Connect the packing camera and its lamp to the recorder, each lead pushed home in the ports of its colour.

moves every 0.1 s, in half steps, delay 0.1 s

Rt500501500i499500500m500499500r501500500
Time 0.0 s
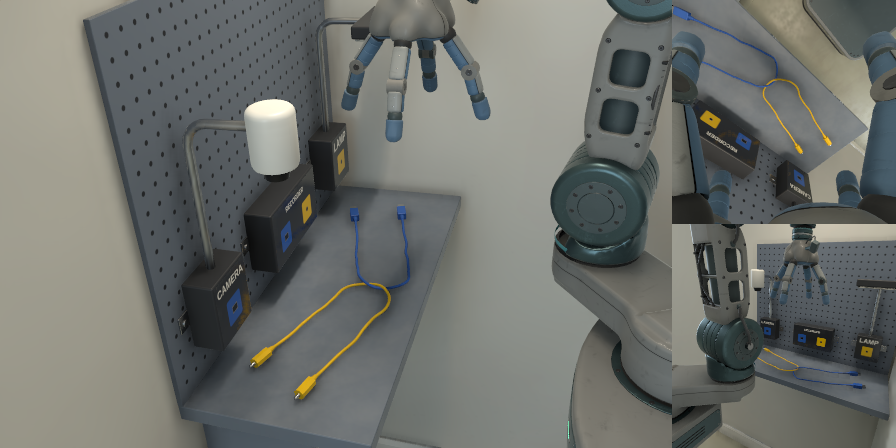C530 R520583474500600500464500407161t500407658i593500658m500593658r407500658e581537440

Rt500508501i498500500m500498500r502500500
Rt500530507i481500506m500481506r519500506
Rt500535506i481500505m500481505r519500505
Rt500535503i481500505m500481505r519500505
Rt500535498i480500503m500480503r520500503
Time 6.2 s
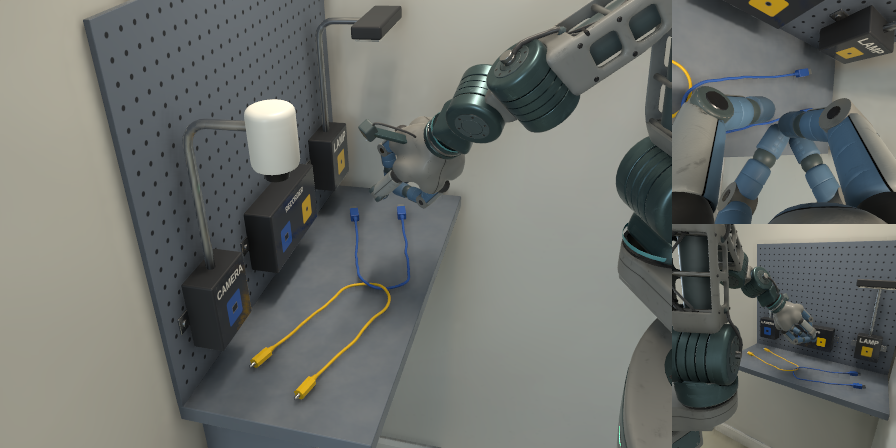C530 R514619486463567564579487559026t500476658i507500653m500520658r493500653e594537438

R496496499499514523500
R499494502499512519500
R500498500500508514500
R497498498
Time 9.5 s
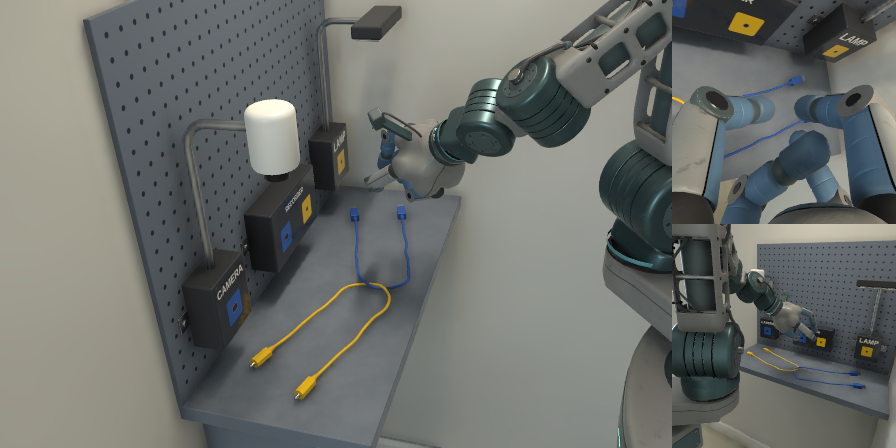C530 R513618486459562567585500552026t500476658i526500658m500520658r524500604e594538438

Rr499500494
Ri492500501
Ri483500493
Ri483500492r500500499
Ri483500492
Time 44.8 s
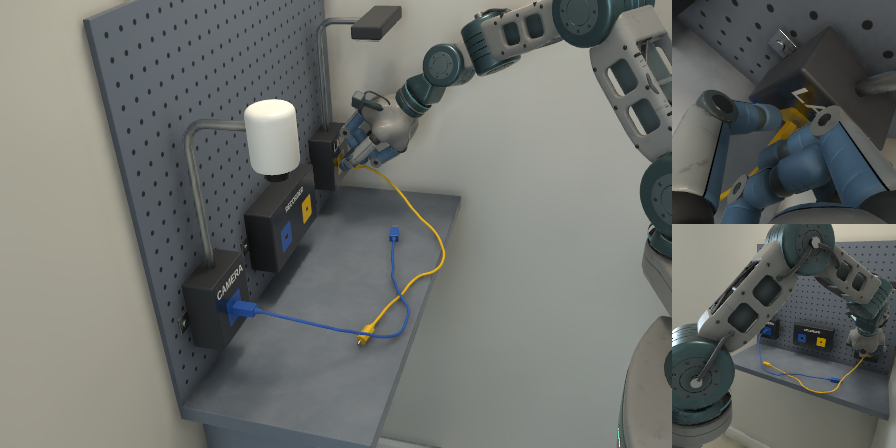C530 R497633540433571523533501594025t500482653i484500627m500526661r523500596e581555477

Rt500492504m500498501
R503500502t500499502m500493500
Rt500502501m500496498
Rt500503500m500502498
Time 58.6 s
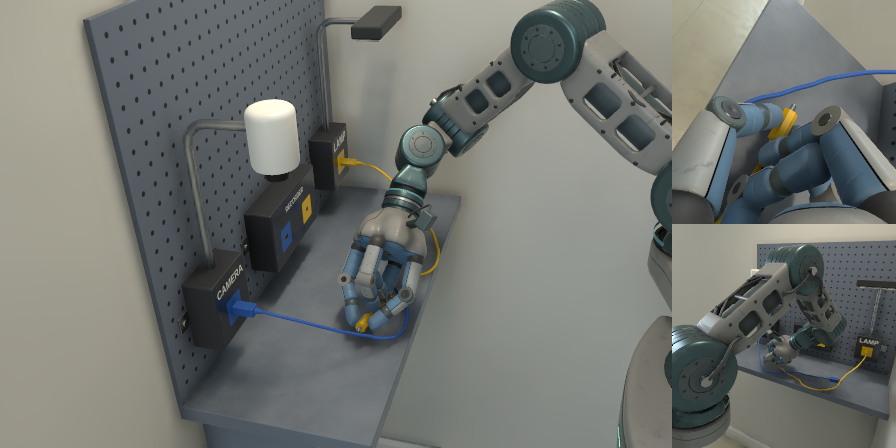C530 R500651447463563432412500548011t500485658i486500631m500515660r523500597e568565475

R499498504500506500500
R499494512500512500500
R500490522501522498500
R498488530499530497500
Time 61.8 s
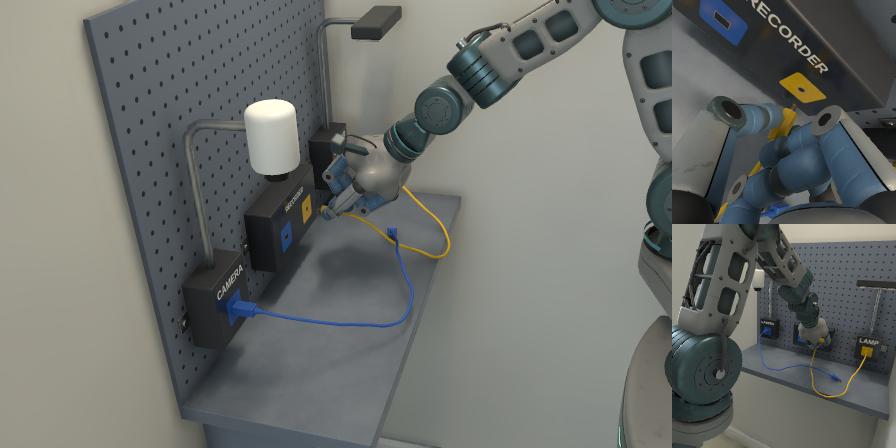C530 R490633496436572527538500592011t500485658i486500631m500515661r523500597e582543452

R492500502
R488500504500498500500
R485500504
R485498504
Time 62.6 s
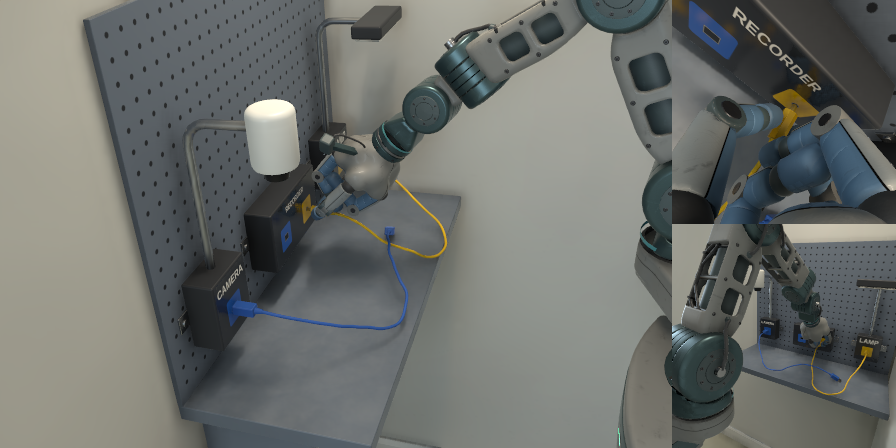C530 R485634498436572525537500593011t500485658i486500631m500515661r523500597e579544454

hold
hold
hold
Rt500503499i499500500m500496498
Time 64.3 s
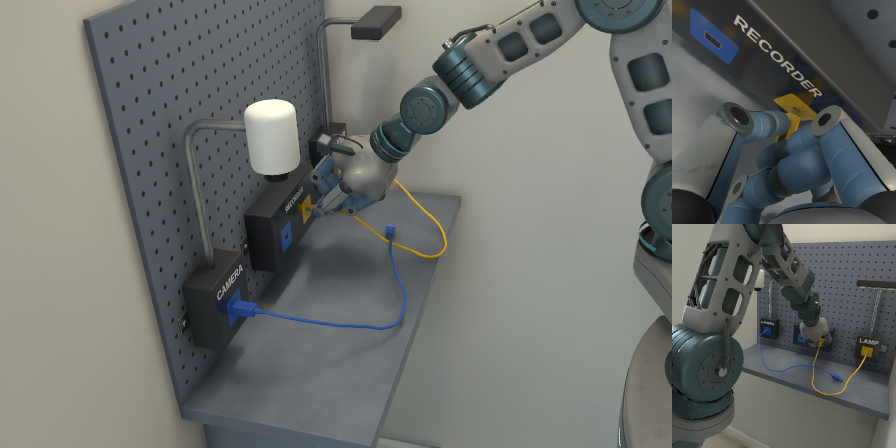C530 R485634497436572526537500593008t500494656i484500627m500521662r523500596e578544453

R485500497
R484498499501498503500
R482498498
R482500495
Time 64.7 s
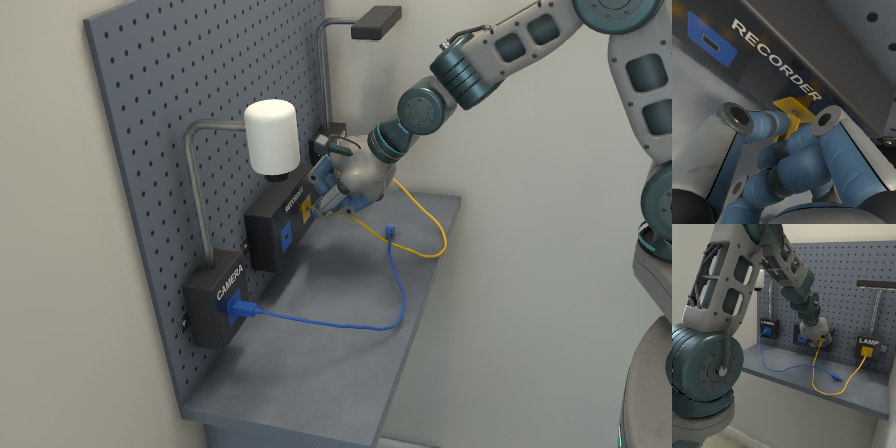C530 R484634497436572526538500593008t500494656i484500627m500521662r523500596e577544453

hold
R485500497
R488498497
R491500496
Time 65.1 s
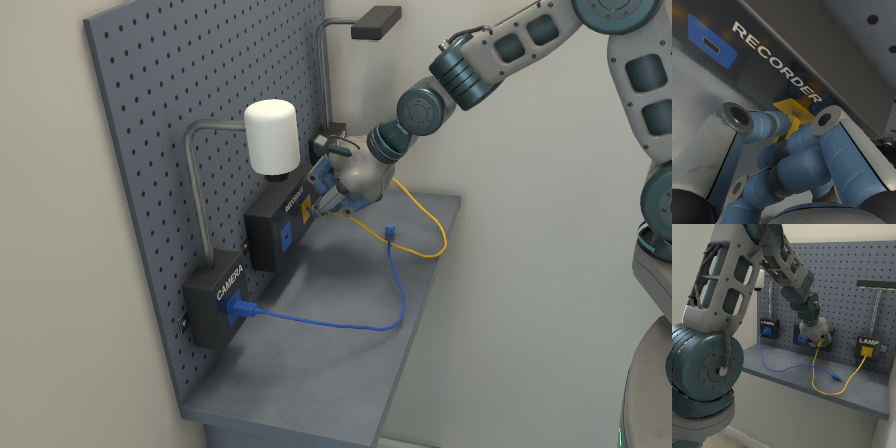C530 R484633497436572526538500593008t500494656i484500627m500521662r523500596e577544453

R491500496
hold
hold
Rt500500499m500488495
Rt500489499m500505500
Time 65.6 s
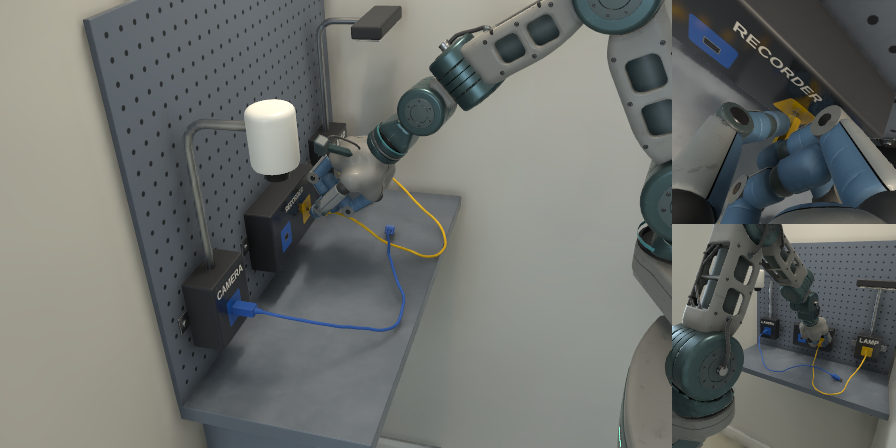C530 R484634497436572526538500593008t500494656i484500627m500521662r523500596e577544453

Rm500507500
Rt500489498m500508500
Rt500486502m500507500
R502500501t500491503m500501499
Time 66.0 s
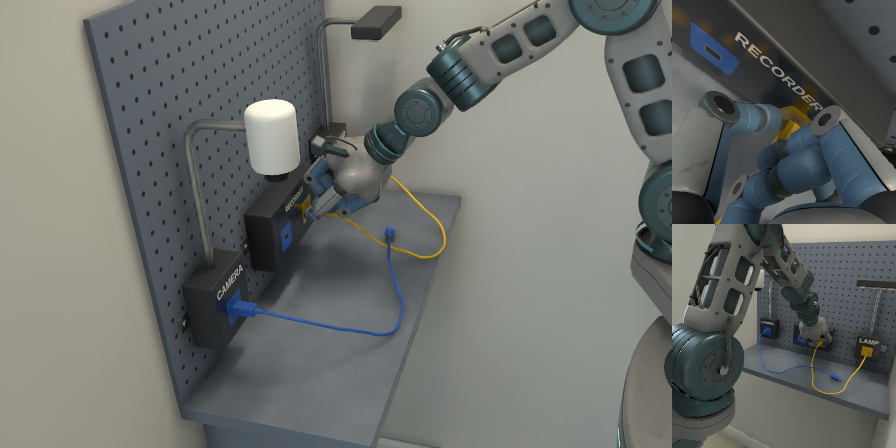C530 R482633496435572526537500593026t500482654i484500627m500527662r523500596e577544453

Rt500496503m500498498
Rm500498497
hold
Rm500500498
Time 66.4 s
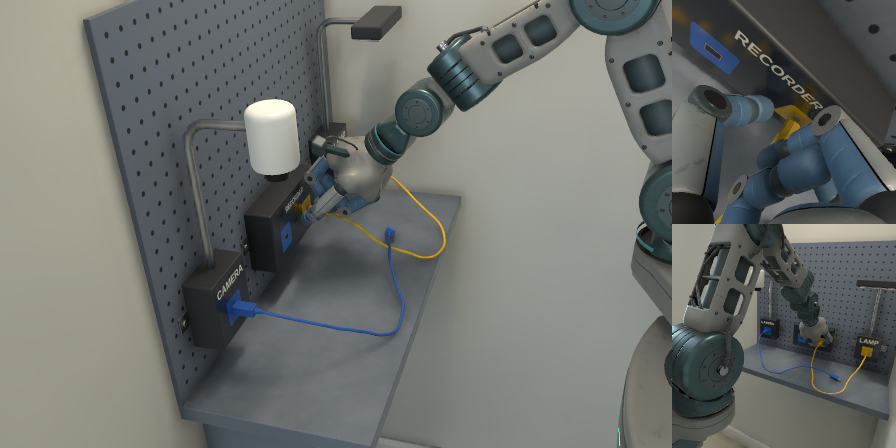C530 R483634496435572526537500593032t500475658i484500627m500526659r523500596e577544453

hold
Rm500500499
hold
R504500498
R508502498500498500500
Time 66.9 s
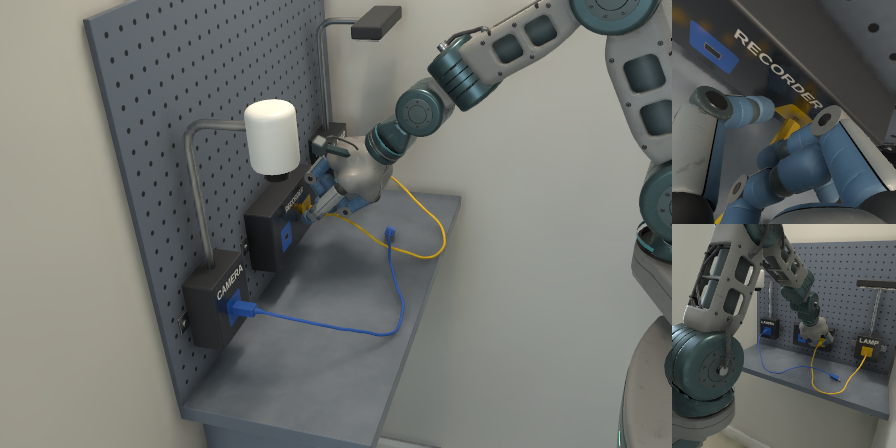C530 R483634496435572526537500593032t500475658i484500627m500526658r523500596e577544453

R517502500
R523504499500496500500
R526504498501494503500
R526506498
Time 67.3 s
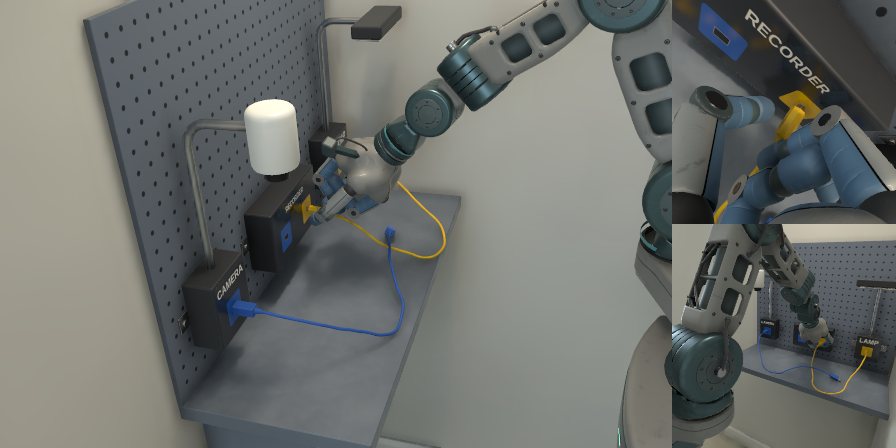C530 R487634496434571524534500594032t500475658i484500627m500526658r523500596e580544454

R520504499500496500500
R513504499
R507502500500498500500
hold
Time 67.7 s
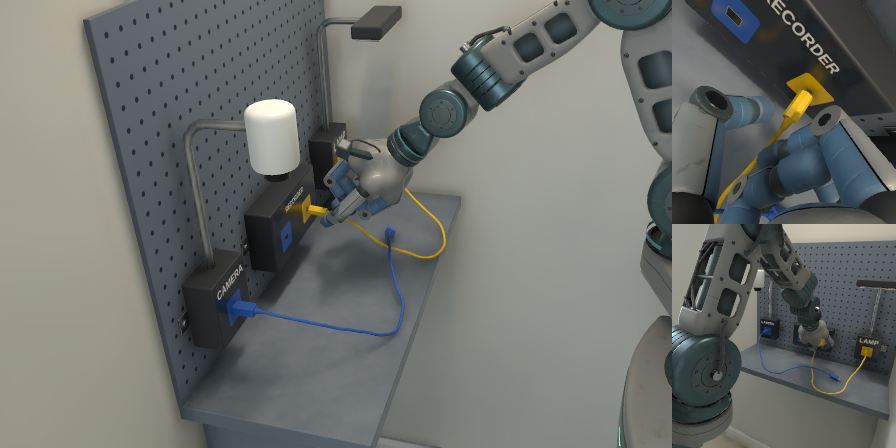C530 R490635496433571523532500595032t500475658i484500627m500526658r523500596e583543454

hold
hold
Rt500511500m500492501
Rt500513500
Rm500492501
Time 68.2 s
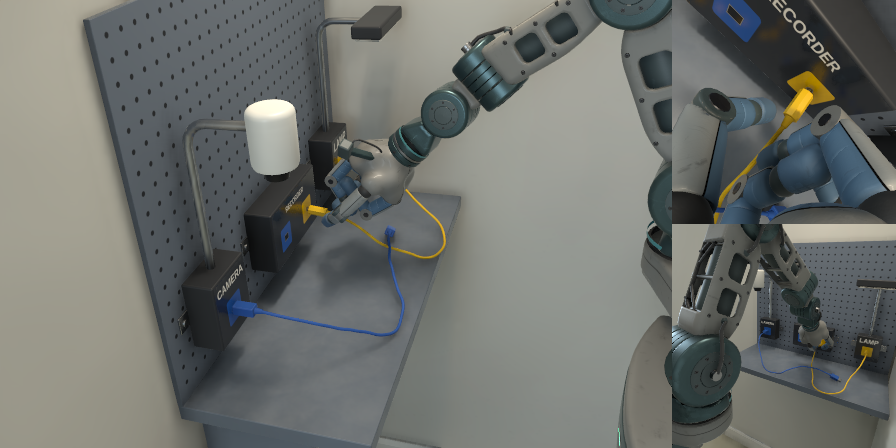C530 R490635496433571523532500595019t500484658i484500627m500522659r523500596e583543454

Rm500492500
Rm500491499
Rm500492499
hold
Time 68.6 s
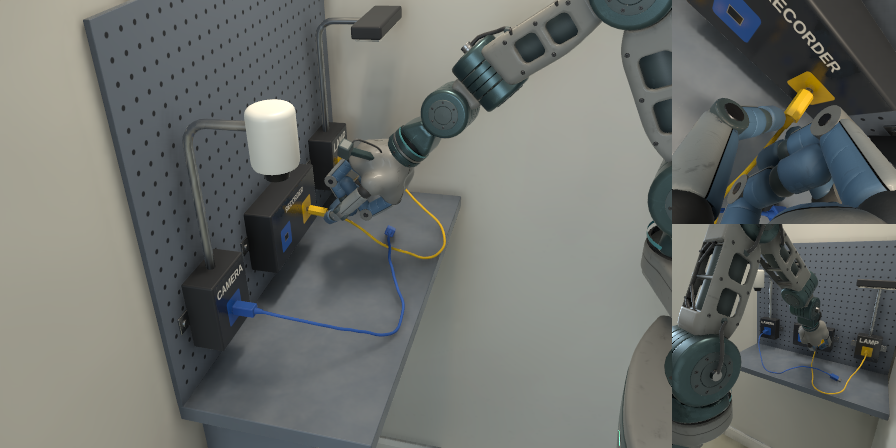C530 R490635496433571523532500595005t500488658i484500627m500512658r523500596e583543454

Rm500497499
Rm500496498
Rm500494497
Rt500501499m500493497
Rt500502499m500492496
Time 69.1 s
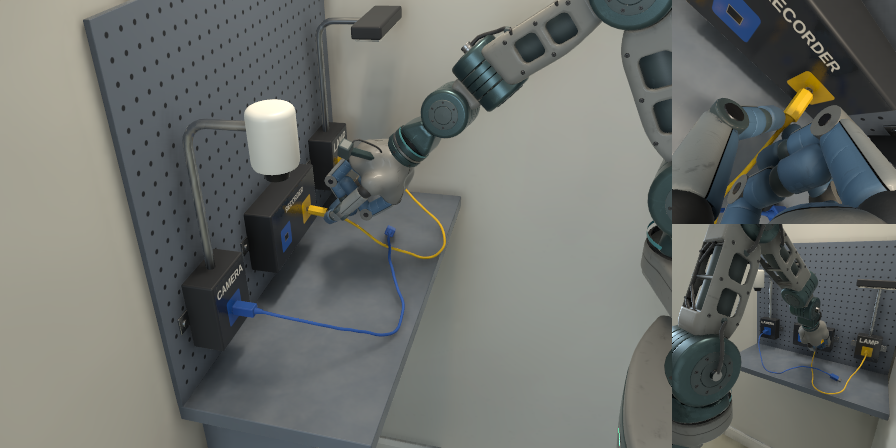C530 R490635496433571523532500595003t500488658i484500627m500510658r523500596e583543454

hold
R497496501t500504498
R496494502
R492494504
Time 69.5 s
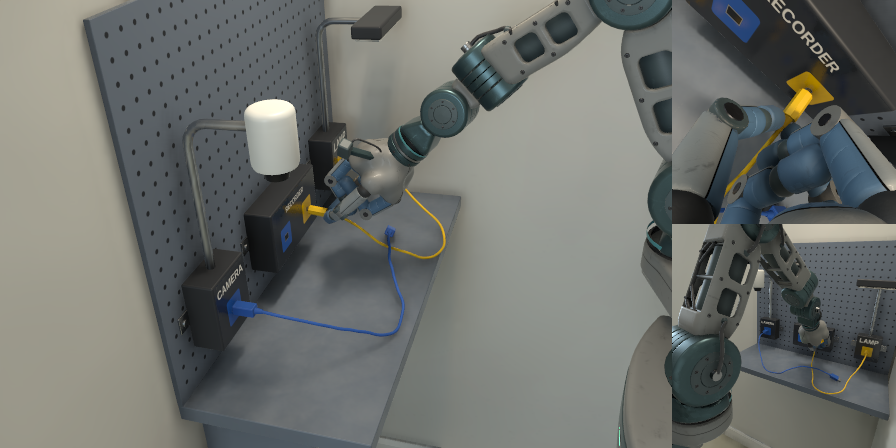C530 R490635496433571522532500595002t500488657i484500627m500509657r523500596e583543454

R487498505
R482498505t500501500m500501500
R479498505
R479498505
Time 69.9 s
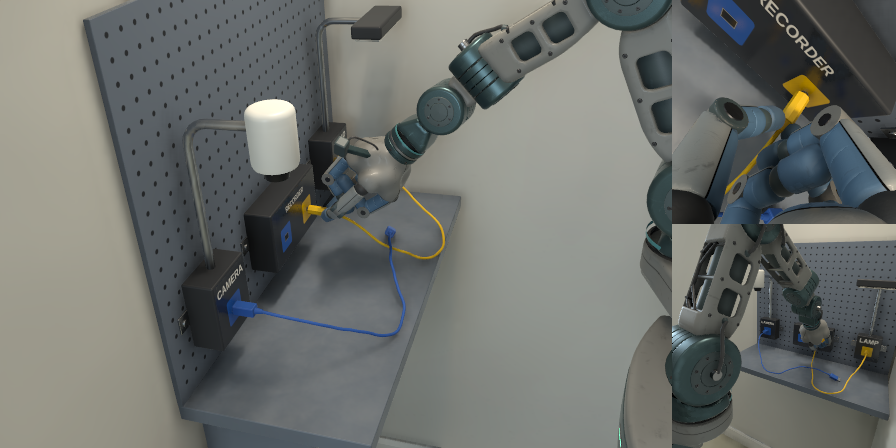C530 R489635497434571522532500595003t500488657i484500627m500510657r523500596e581544455

R477496506t500502500
R477500506m500498500
R474500506m500497501
R474500506
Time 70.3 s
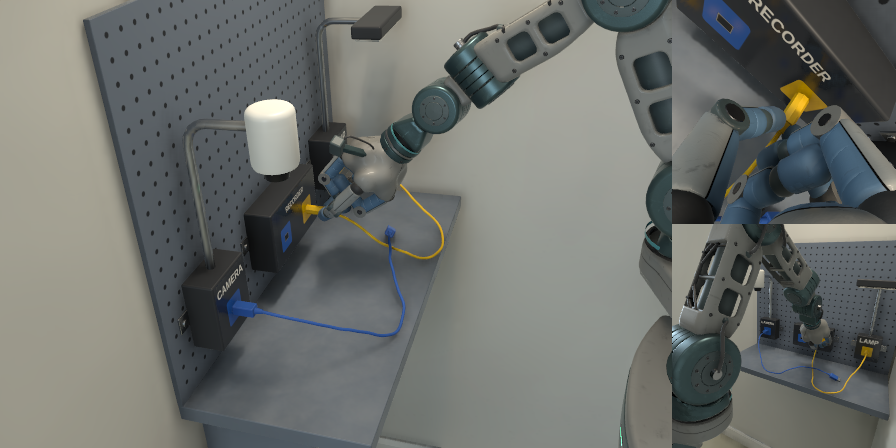C530 R488634497434572522532500595003t500489658i484500627m500510658r523500596e580544455

hold
R483500503t500500499m500499499
R492500502m500499498
R496502499t500501499m500500498
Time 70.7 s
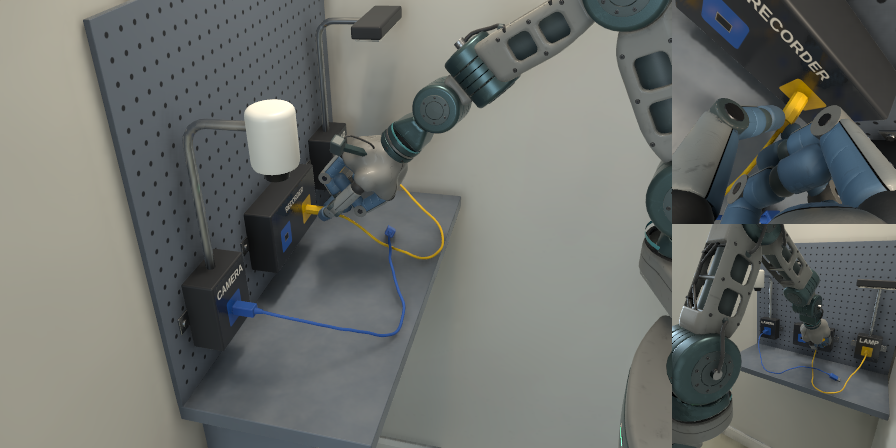C530 R488634497434571522532500595004t500487657i484500627m500510658r523500596e581544455

R499500497t500502499m500499498
R502500497t500503499m500498498
R504500498t500503500m500496499
R504500501
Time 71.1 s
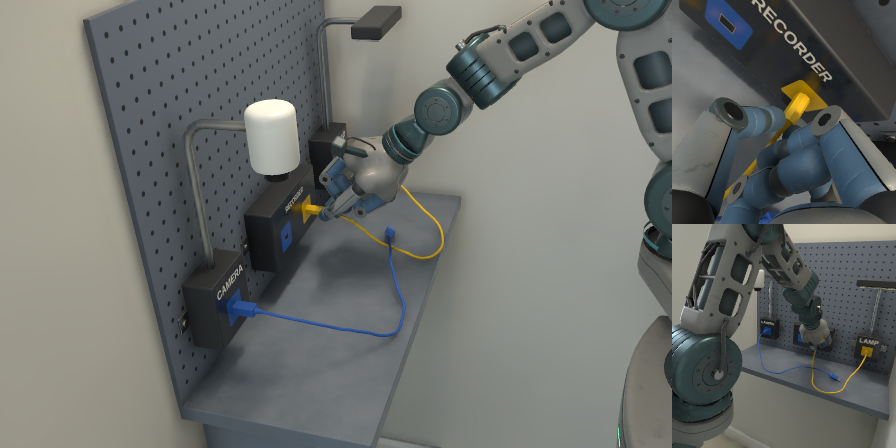C530 R488634496433571522532500595004t500489657i484500627m500512657r523500596e581543454

hold
hold
Rt500500499m500497499
Rt500489498i499500502m500506500
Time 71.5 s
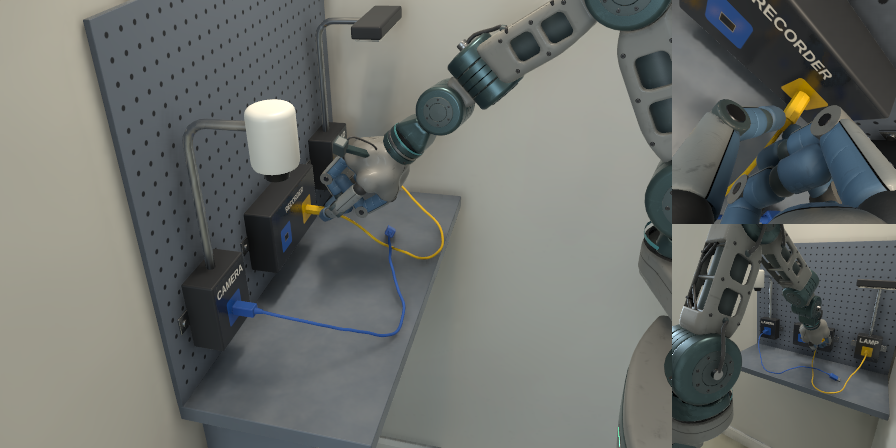C530 R489634497433571522532500595004t500488658i484500627m500511658r523500596e582543454

Rm500508500
Rt500489498
Rt500491501m500506500
R498500499t500496502m500503500
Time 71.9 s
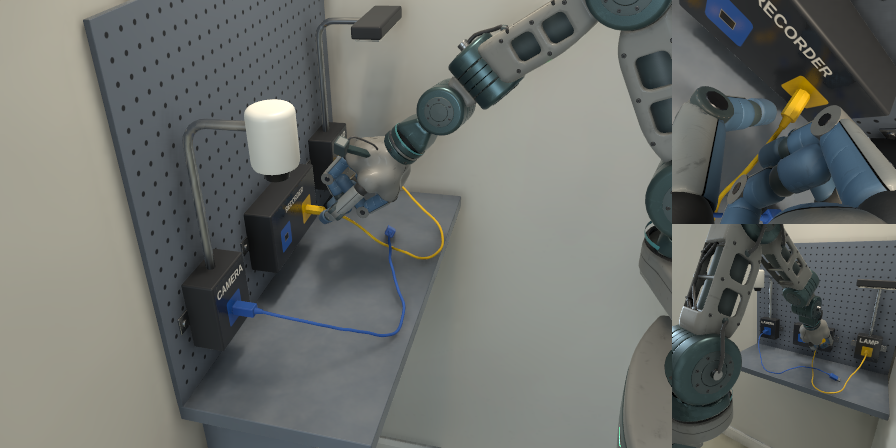C530 R489634497433571523532500595024t500476656i486500631m500519658r523500597e582543454

Rt500500502
Rt500502500
hold
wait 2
R506494499
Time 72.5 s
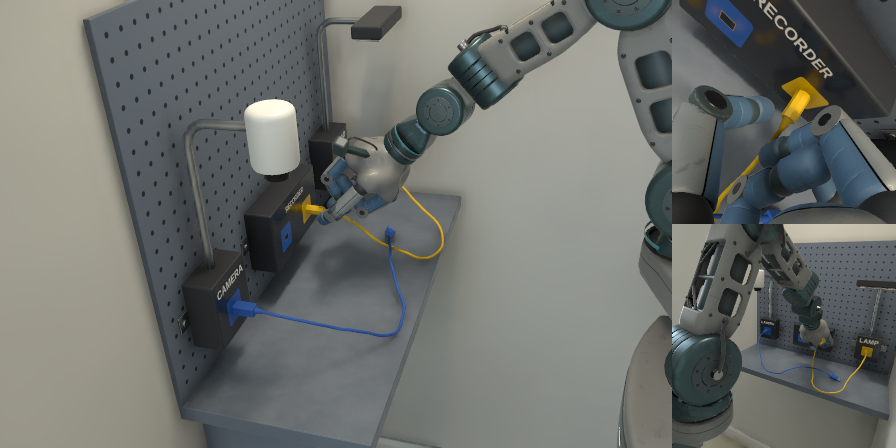C530 R489634497433571523532500595026t500475657i486500631m500520658r523500597e582543454

R512488496
R526476491
R538468487500502500500
R546468486500508500500
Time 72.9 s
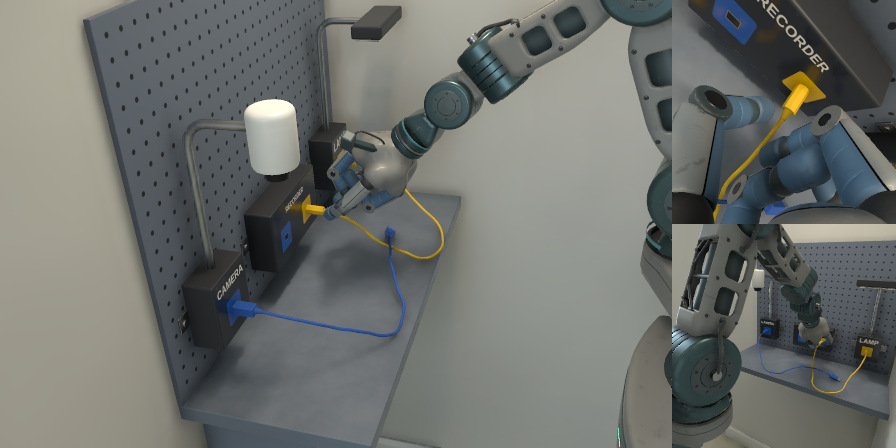C530 R494630495433571523533500595026t500475657i486500631m500520658r523500597e588541451

R545476487500516500500
R536490491500524500500
R523502494498530499500
R518510498499536497500
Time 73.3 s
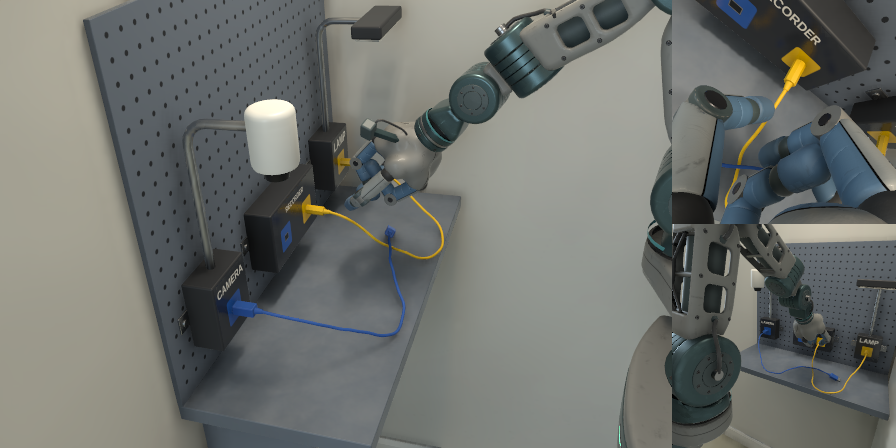C530 R502627493437571533547501588026t500475657i486500631m500520658r523500597e594538445

R516512499501538498500
R514512500500538500500
R514512500500536500500
R514512500501538498500
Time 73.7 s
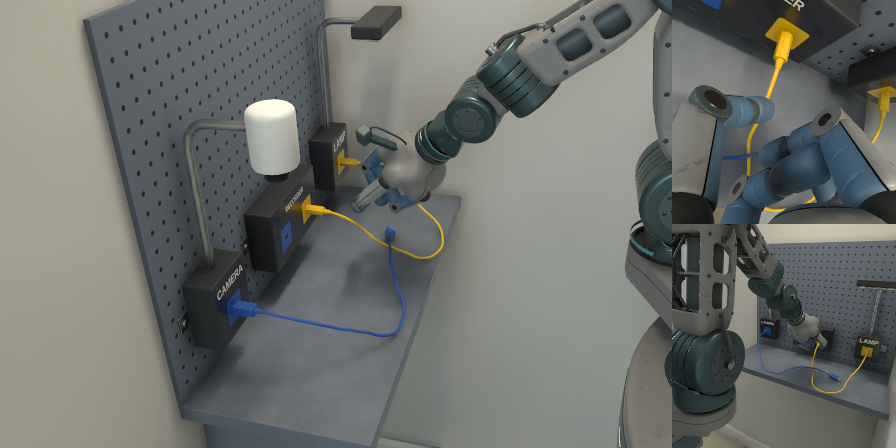C530 R505630493448571548569501572026t500475657i486500631m500520658r523500597e590538442

R514510500501538498500
R513510499501538498500
R514512500501538498500
R514514500500538500500e452508492
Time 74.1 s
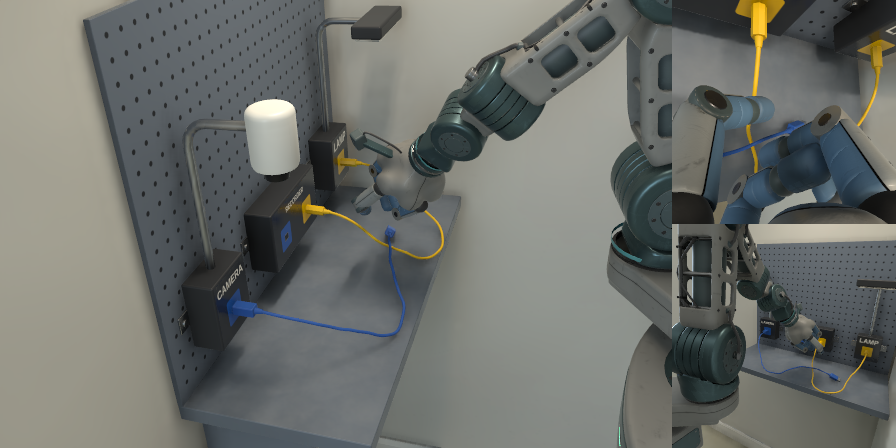C530 R509632494464571560586500551026t500475657i486500631m500520658r523500597e581538439

R513512502500536500500
R515510503501536498500
R512512501501538498500
R513512499502538501500
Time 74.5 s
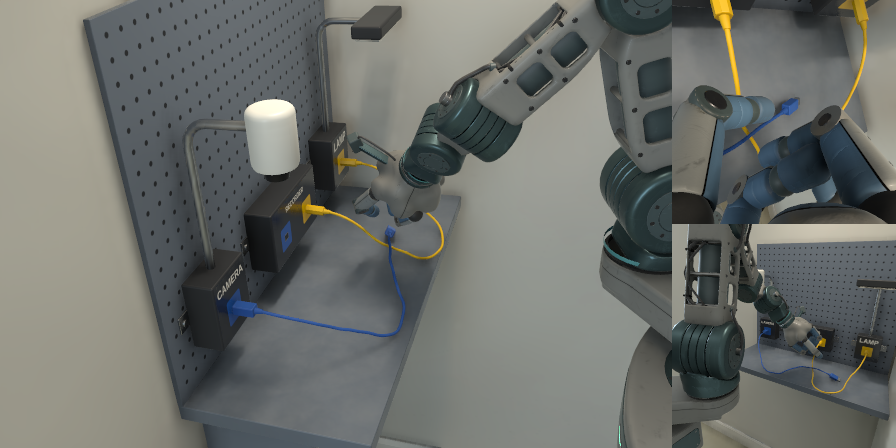C530 R512634494482571568597500526026t500475657i486500631m500520658r523500597e571540437

R514512500500536500500
R513512502500534500500
R511512502501532498500
R508508503501524498500
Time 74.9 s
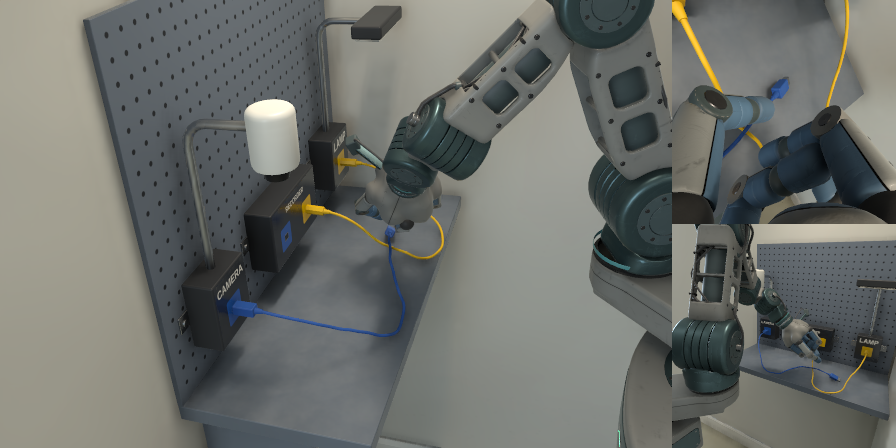C530 R516637495499571571600500501026t500475657i486500631m500520658r523500597e561543435

R504504501500516500500
R504502501500508500500
hold
hold
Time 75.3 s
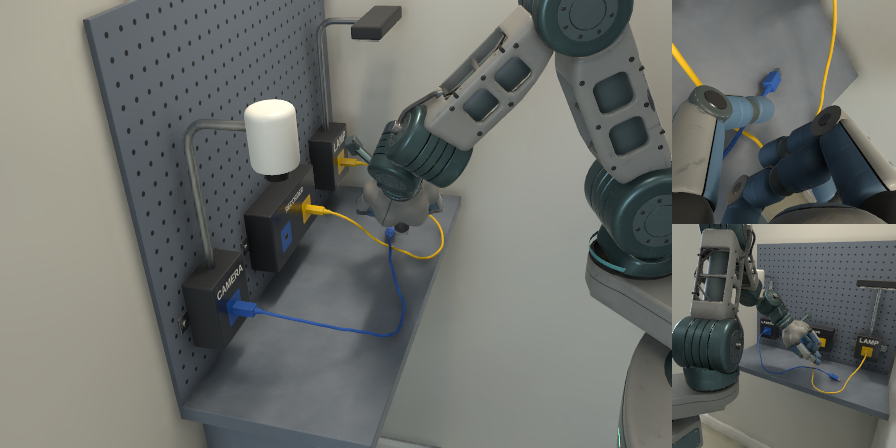C530 R517637495504571571600500493026t500475657i486500631m500520658r523500597e558544435

R499508509
R495520521503500499500
R492534536507500500500
R492542543510500500500
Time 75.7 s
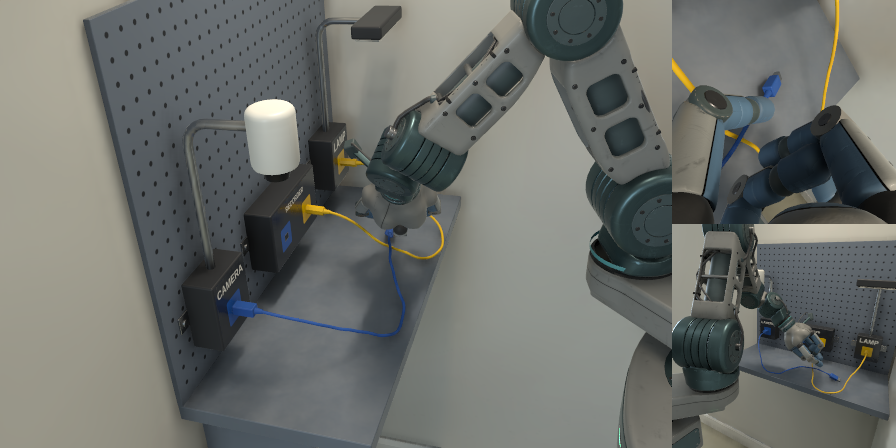C530 R516641499505569572600500493026t500475657i486500631m500520658r523500597e554546436

R492546548510500500500
R492548548510502500500
R492546540507500500500
R494540530504500501500
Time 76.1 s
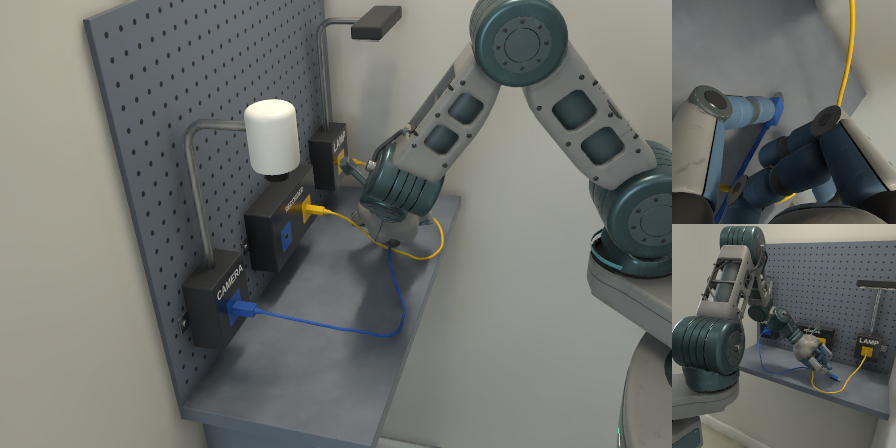C530 R514651509506564577600500492026t500475657i486500631m500520658r523500597e543554440

R499532519
R500524507502500501500
R500516500
R499508497
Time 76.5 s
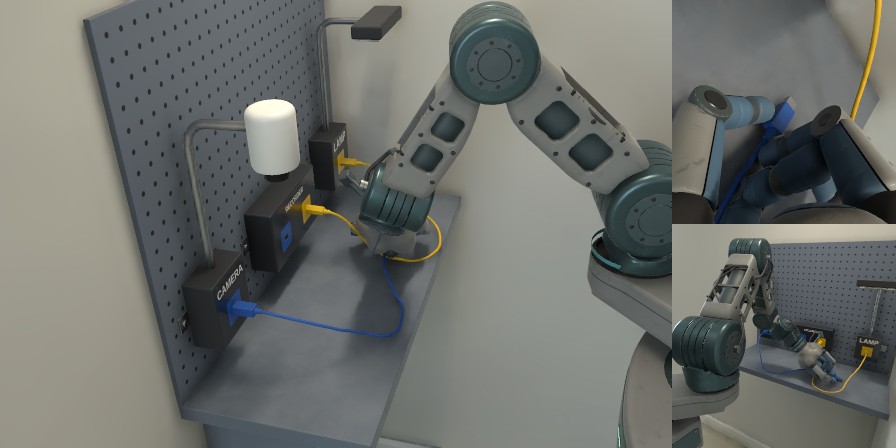C530 R514656511506563577600500492026t500475657i486500631m500520658r523500597e539558442

R500504500
Rm500500499
hold
hold
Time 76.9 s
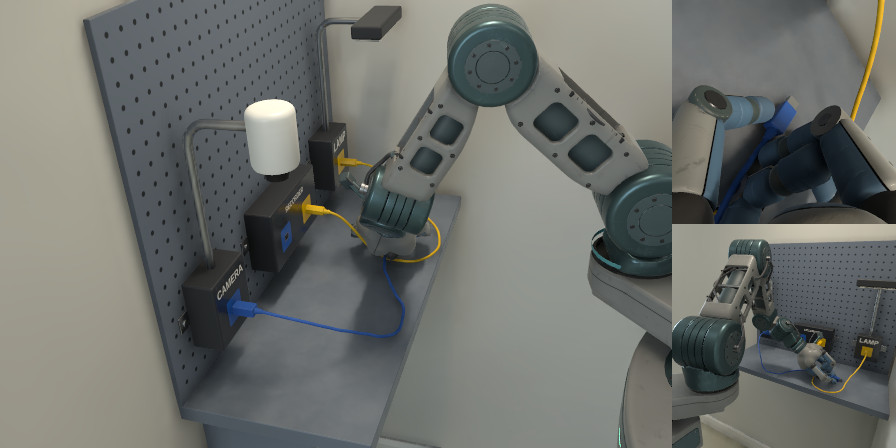C530 R514657511506563577600500492026t500475657i486500631m500520657r523500597e539558442

R498500499500502500500
R497496501500504500500t500501501m500500501
R495496504500510500500
R495498507500512500500
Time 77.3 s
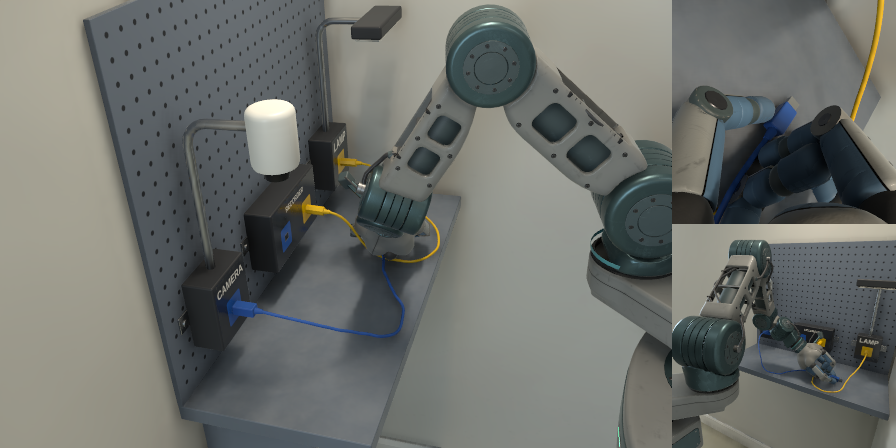C530 R513656512509563577599500489025t500476658i486500631m500520658r523500597e538559442

R497504505500508500500
R499506502
Rt500499499
R500504500m500500499
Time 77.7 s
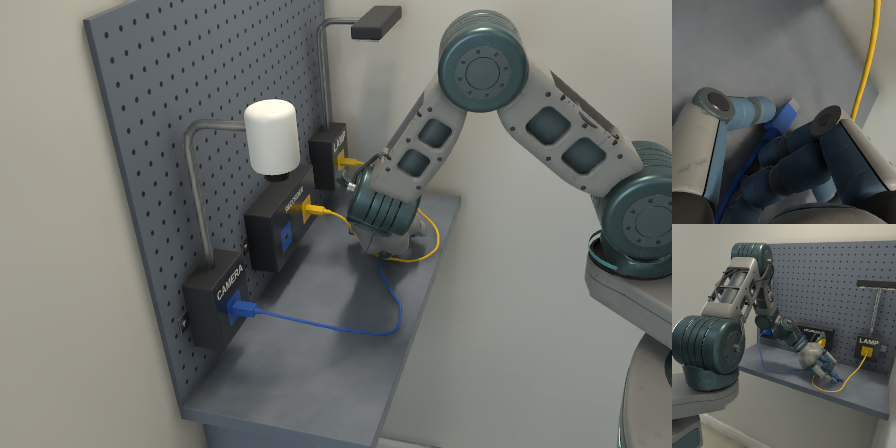C530 R513656512511563577599501485025t500476658i486500631m500520658r523500597e536560442

Rt500498498
Rt500500499
Rt500500501m500501500
Rm500501501
Rt500507501
